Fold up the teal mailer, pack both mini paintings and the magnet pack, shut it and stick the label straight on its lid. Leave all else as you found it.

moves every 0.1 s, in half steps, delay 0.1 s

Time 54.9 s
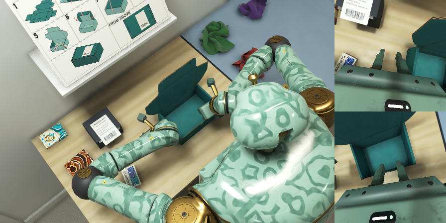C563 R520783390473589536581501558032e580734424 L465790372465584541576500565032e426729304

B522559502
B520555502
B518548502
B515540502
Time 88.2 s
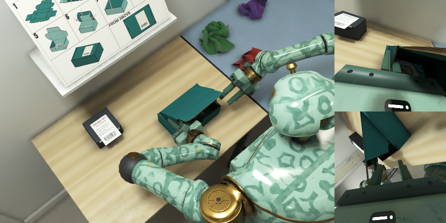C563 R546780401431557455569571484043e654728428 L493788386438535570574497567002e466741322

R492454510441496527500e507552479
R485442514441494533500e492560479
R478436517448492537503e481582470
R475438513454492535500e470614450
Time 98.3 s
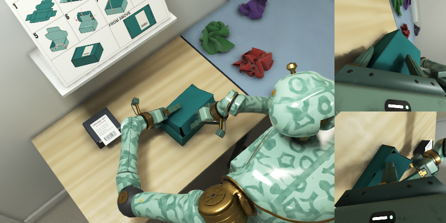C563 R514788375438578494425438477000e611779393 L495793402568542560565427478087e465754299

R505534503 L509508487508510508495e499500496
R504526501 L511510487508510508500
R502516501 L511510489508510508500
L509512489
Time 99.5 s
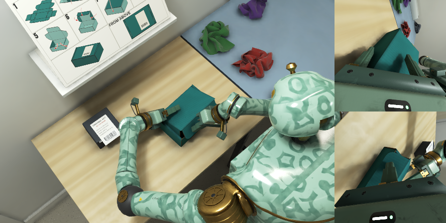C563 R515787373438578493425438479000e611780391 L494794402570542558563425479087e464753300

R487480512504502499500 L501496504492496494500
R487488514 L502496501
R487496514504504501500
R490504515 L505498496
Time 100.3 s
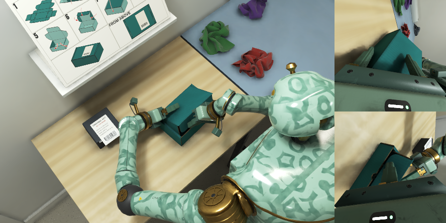C563 R511787376438578496424438478000e608779393 L494794402569542559562424481087e464753300

hold
hold
R501508502502500499500 L505502496505504505500
R502518501502498499500 L507504494511506509497
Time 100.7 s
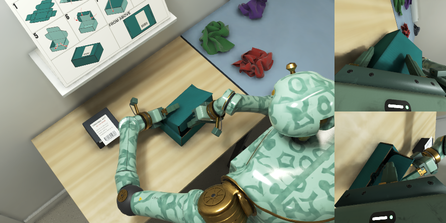C563 R511787376438578496424439478000e608779393 L494794402569542559563425480087e464753300

R506524500 L506506492511506511500
R506524498500500500500 L504508493511508509495
R506520500 L502508493511508509500
R504512501 L502508493511508509497
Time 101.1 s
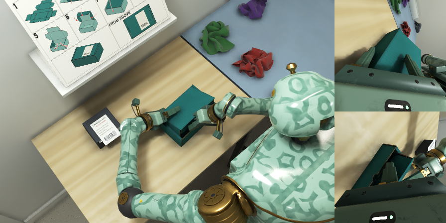C563 R512791375438578495425438476000e611779393 L495794401569542559567431471082e465754298

R504504499 L502510491511508511500
R508494498 L500514492512510513496
R520478499 L499516490512512513500
R530460504e513500501 L497520490512510515496
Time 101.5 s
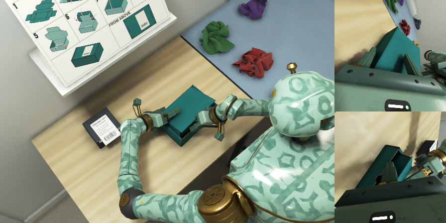C563 R514792374438578495424439477000e612780392 L495795401569541560569439462077e466756298

R536436525498506499500 L497520490513510517500
R535424546492514492500 L498514494515512517500
R528444563483530482500 L498512494512510515500
R517470570471546471500 L498510494511508511500
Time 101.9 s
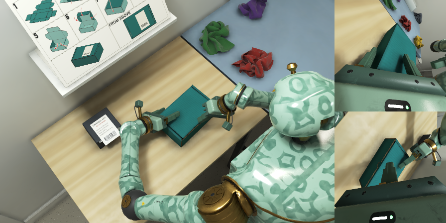C563 R522779383443582497419443489000e611777398 L495797399569541559572451451073e468758297

R512484573466556466500 L499506496506506509500
R510486576465558464500 L499506496502502506497
R510488576465558464500
R510488574463558464500
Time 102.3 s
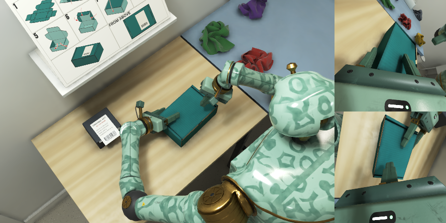C563 R525777398465593493412469536000e604766411 L495797399569541559572454448071e468758297

R511490572463556464500
R510490568468552467500
R507492542480534481500
R502496514e498492507
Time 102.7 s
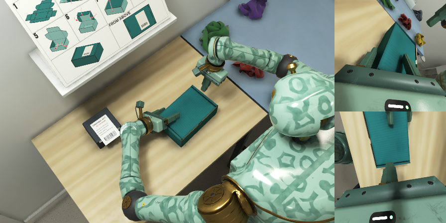C563 R527776412482597482428499569000e603752423 L495797399569541559572454448071e468758297

Re497504497
hold
hold
hold
hold
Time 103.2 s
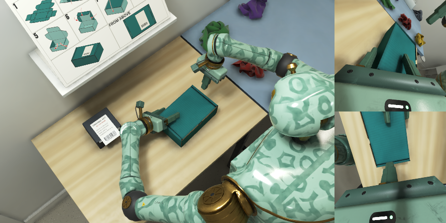C563 R527775412482597482428500569000e603753422 L495797399569541559572454448071e468758297

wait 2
R498500501 L493498496493498498512
L482486488488496493516
L457466470492496494500e472470472
L434454448495496495493e464462452
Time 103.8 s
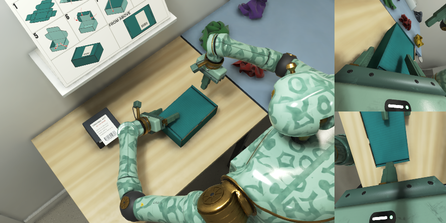C563 R526776412482597481428500569000e602753422 L490794396569542559571448453087e465755294

L427452437494486487500e471466433
L429454438494474477487e483476422
L433466444490462463500e502498417
L436478447487454454486e519518418
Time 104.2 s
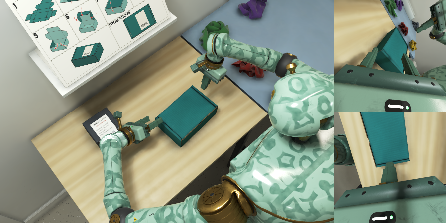C563 R526776412482597482428500569000e602753422 L475785383564535568569434469067e461750278

R502500499 L432488450488452449500e531526425
L426492450490452447487e536528434
L420498451490452447500e539530444
L419500454490452447495e541530452
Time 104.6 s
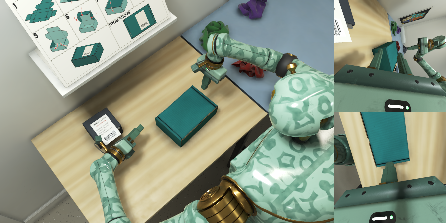C563 R526776412482597482428500569000e603753422 L459783372547520586545411497040e468755264

L415502455492452446500e541528460
L413504453492452446500e540528466
L411504456492452446500e538526473
L418504458493454450500e533520478
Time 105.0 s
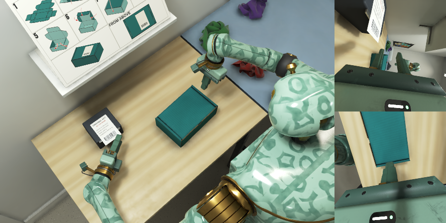C563 R526776412482597482428500569000e603753422 L441784363521513597505401512035e476761256

L449502473495470468500e521512486
L481502491499488488500
hold
hold
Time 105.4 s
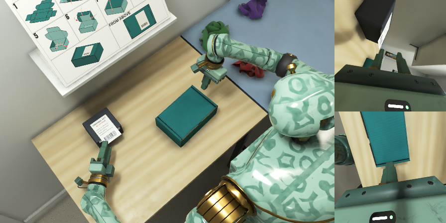C563 R526776412482597482428500569000e603753422 L434784359510512599489402513035e478762254

hold
hold
L504526505e514522521
L504550515500502500495e524540543
L505544528e518536549
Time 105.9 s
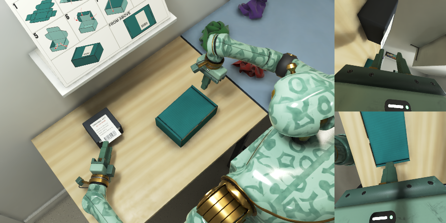C563 R526776412482597482428499569000e603753422 L434789361511512599489401513030e481767259

L504526538500500500492
L505512542
L505506540498500501489
L505500526
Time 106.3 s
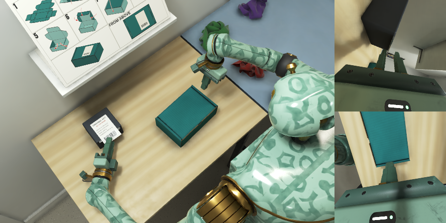C563 R526776412482597482428500569000e603753422 L435793369511512599489401513011e481770267

L500494508500500500489
L500492500
L499492498
hold
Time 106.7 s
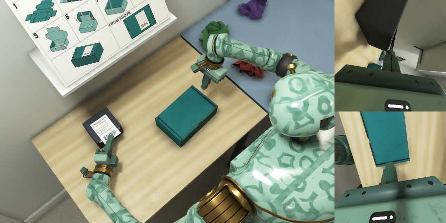C563 R526776412482597482428500569000e603753422 L435792370511512599489402513000e481770268

L501494498
L506482492
L512468484
L520458474
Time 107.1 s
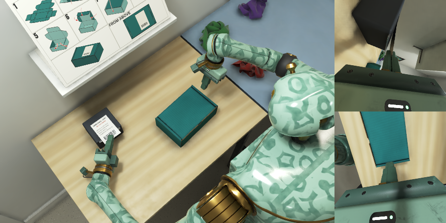C563 R526776412482597482428500569000e603753422 L436789369511512599489402514000e481769264

L525454468
L529452463
L529454463
L521470478
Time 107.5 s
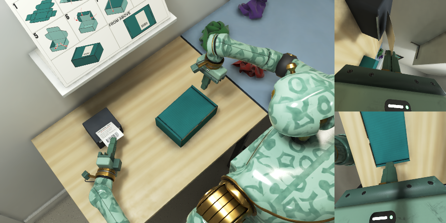C563 R526776412482597482428500569000e603753422 L442779361511513599489402514000e482764252

hold
L500498500
hold
hold
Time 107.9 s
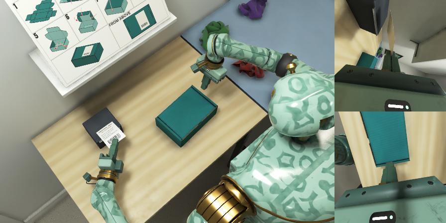C563 R526776412482597482428500569000e603753422 L443778361511512599489402514000e483763250

hold
R477494492 L548494516500496500500
R452490482 L596490534500494500500
R442488478500502500500 L619488540501494502500e514496475
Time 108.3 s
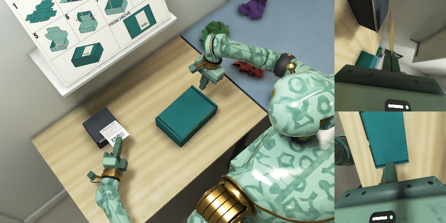C563 R521775410482597481428500569000e598752422 L453777364509512599489402513000e485764248

R447490479 L614490539501496502500e495484483
R467494486 L593494530500496500500e481480493
R488496495500500500500 L568496523e469474500
R500498500 L558496522
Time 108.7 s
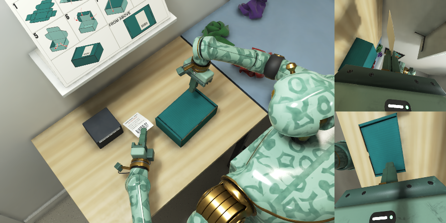C563 R514774407482597482429500570000e590750420 L473776371506512599489402513000e481759246

L553494521500500500500
L564498520500496500500e428446540
L585502529500494500500
L609508541498496501500
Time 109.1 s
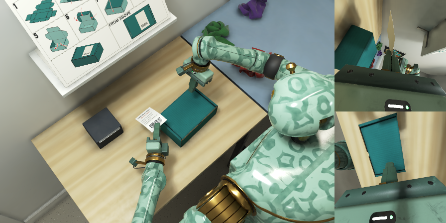C563 R514773408482597482429500570000e590750420 L487775377503512599488401512000e468751254

L616510545498498501500
L615514549498498501500
L614518552
L591518546
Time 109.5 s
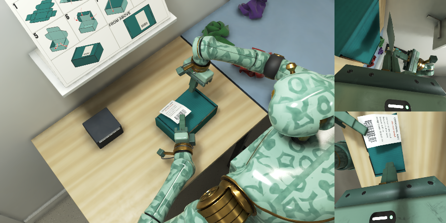C563 R514773408482597482429500570000e590750420 L511778388501512599488402512000e474765271

L548508522500500500500
hold
hold
hold
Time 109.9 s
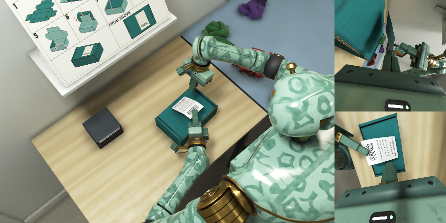C563 R514773407482597482429500570000e590750420 L517780391501512599488402512000e478769275

L500500500
hold
R502498499 L498500501
hold
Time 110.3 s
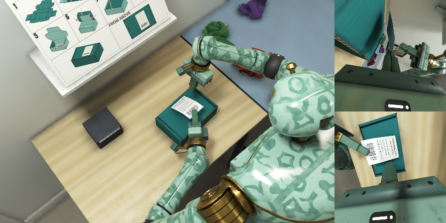C563 R514773408482597482429500570000e590750420 L517780391501512599488402512000e477769275

L500500500
hold
hold
L503516497
R495506497 L505532495
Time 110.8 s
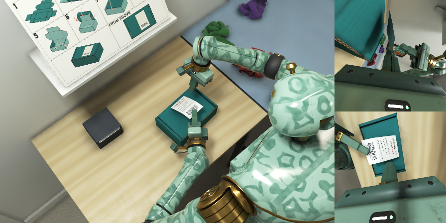C563 R514773408482597482429500570000e591750420 L517780391501512599488402512000e478769275

R468538490e473528464 L505538495
R443574480 L503536497
R446588477 L500532500
R466580480 L500526500
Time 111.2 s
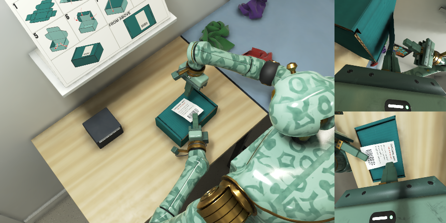C563 R506784405482597481428501570000e583757410 L518788390501512599488402512000e482772273

R487560489 L500516500
R496540495
R499520498
R500506500500500500500
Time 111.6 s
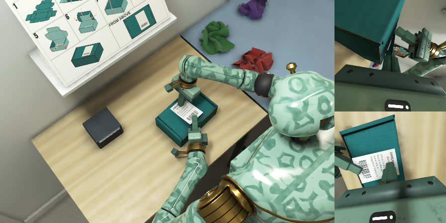C563 R503795403482597482428500570000e583760405 L517791390501512599488402512000e483773273

hold
hold
hold
hold
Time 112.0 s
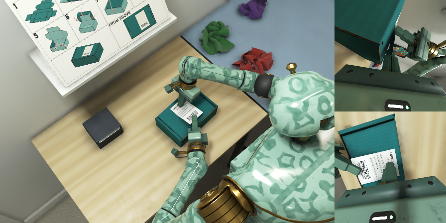C563 R503795403482597481428500570000e583760406 L517791390501512599488402512000e483773273

L502498499
hold
hold
R500504500 L501490498500500500520
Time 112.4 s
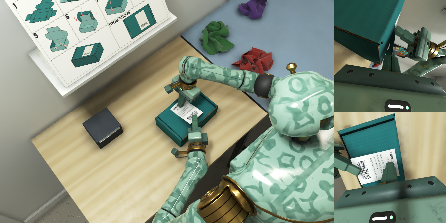C563 R503795403482597481428500570000e583760406 L517791390501512599488402512000e483773273

L505482495500500500524
L526484482
L545494469
L542510472
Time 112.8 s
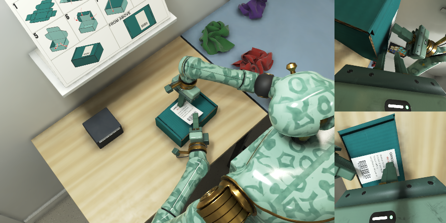C563 R503795403482597481428500570000e583760405 L521788388501513599488402513024e484773271

L526524482
L509532494
R504504499 L499532502
R513506488 L495522505
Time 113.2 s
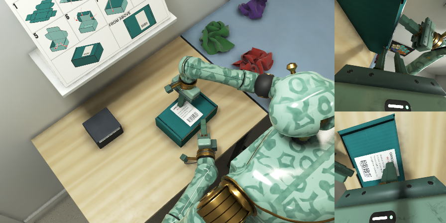C563 R503795403482597482428500570000e583761406 L526794385501512599488402512024e489775269

R526506474
R536506465e529524492
R536506465
R536506465
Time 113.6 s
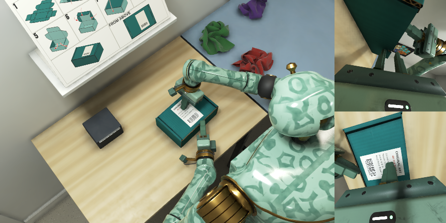C563 R507795399481597482429499570000e587763405 L526796385501513599488402513024e489775269

R534506466
R534506466
R533502468499500498510 L498496494500500500511
R523476485499500498508 L494478464
